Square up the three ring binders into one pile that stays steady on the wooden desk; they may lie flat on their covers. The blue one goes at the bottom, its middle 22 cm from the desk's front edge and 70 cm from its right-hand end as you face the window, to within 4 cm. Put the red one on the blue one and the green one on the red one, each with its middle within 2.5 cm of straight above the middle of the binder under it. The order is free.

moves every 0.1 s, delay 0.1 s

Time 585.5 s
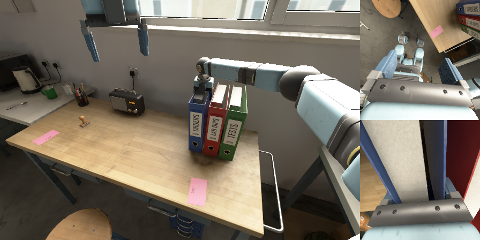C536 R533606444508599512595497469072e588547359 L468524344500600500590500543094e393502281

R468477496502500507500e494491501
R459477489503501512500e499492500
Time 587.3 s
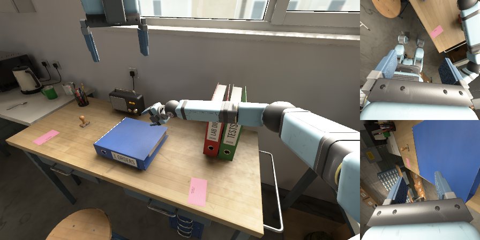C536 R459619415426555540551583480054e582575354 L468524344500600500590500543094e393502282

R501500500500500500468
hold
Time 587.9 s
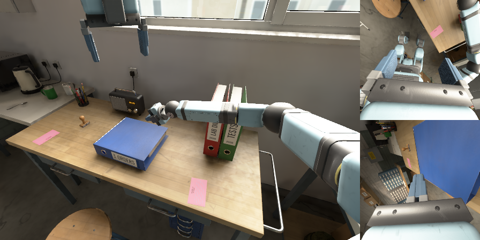C536 R459619415426554540551584480000e582575354 L468524344500600500590500543094e393502281

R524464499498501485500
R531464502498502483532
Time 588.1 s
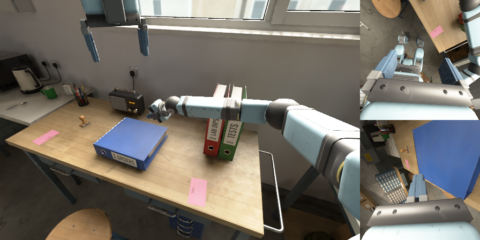C536 R463613414431560541557579479001e585570355 L468524344500600500590500543094e393502281

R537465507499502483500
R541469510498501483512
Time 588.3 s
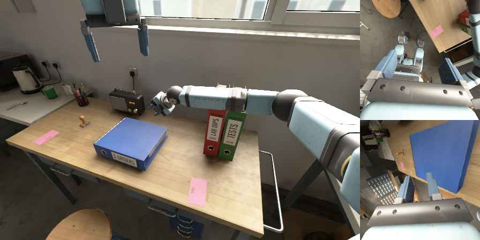C536 R469605415440569541567571478033e589563357 L468524344500600500590500543094e393502282

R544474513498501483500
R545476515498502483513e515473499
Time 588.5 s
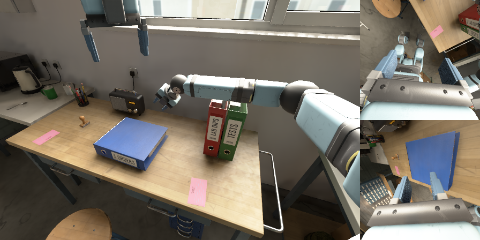C536 R479598417450576541575562476045e593556357 L468524344500600500590500543094e393502281

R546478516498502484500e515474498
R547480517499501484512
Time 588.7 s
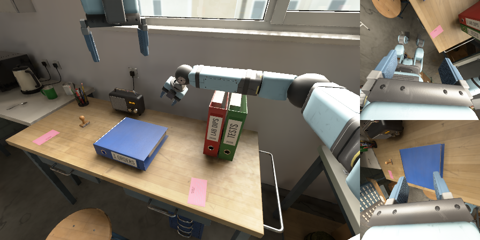C536 R489593420461583540582551474058e596550356 L468524344500600500590500543094e393502281

R548484518499501485500
R549486520499502486512
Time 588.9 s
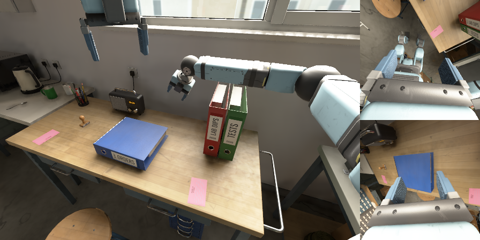C536 R499588424471587540587541473070e599545356 L468523344500600500590500543094e393502282

R549488520499502487500
R548489520499502487500e511489497
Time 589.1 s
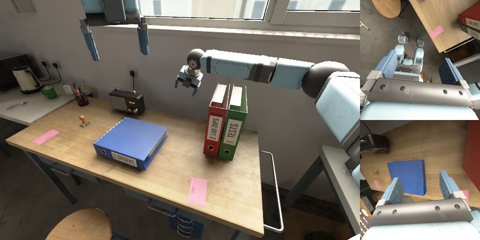C536 R510585428481590540591531472082e602543355 L468523344500600500590500543094e393502281

R548491520499501488500e509488496 Le500498500
R549493521499501489500e510491496
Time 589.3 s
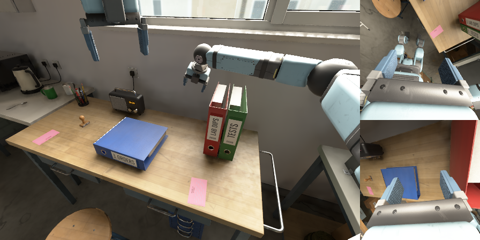C536 R521583433491592539593522470082e605541354 L468524344500600500590500543094e393502281

R550496521499501489500e508495497
R548498520499501490500e509497496
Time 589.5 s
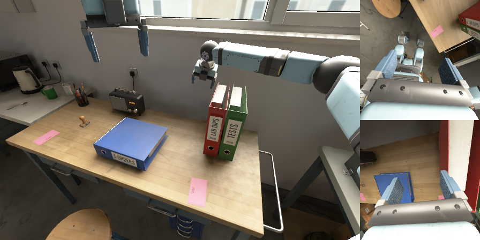C536 R532581437499592538594513470082e607539353 L468524344500600500590500543094e393502281

R545501518500501492500e509498496
R539503516500501494500e508499496
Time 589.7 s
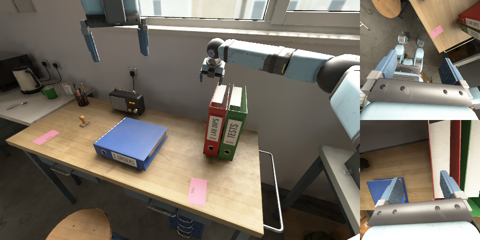C536 R543581442506593537595506469082e609539352 L468524344500600500590500543094e393502281

R530504513e506501497
R522504510
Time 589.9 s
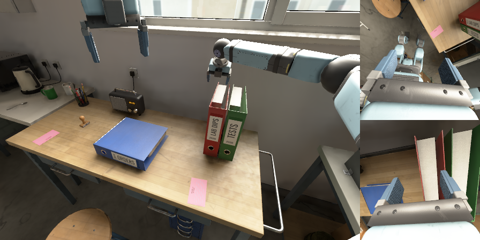C536 R552581445511592537595501469082e611538351 L468524344500600500590500543094e393502281

R512504504500500499500
R504501501
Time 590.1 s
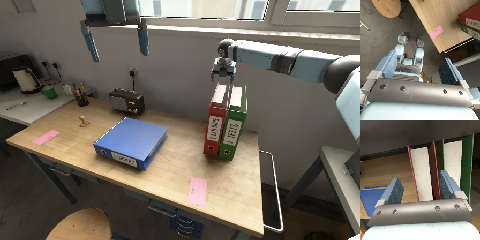C536 R557582448511592537595501468082e612538351 L468524344500600500590500543094e393502281

hold
R499500500
